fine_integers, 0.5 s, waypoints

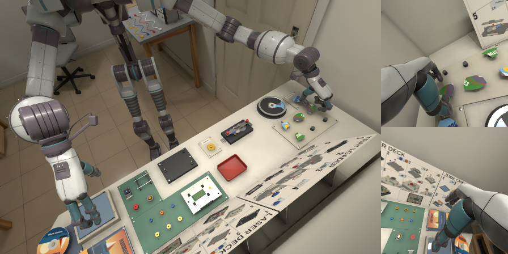R 798 -92 292, 0 0 -100, 100 0 0, 119, tips 21 -14 152, 30 130 154, 6 130 155. L 499 866 36, 2 1 -100, -85 -53 -3, 28, tips 24 -25 133, 25 -91 135, 8 -54 93. Base. Camera 1064 196 849, -61 5 -79, 21 97 -11
79811,-9196,29237,-22217,-22210,1,11900,2128,-1354,15192,2994,12955,15362,573,13024,15452,49897,86589,3567,-27302,15118,-264,2794,2401,-2456,13306,2478,-9145,13479,835,-5436,9258,0,0,0

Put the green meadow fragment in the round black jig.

79816,-9193,29226,-22216,-22215,2,11900,2125,-1353,15192,2996,12954,15362,572,13023,15453,49484,86751,3088,-27295,15126,-255,2826,2410,-2457,13307,2482,-9149,13462,837,-5437,9270,4,-1,-1
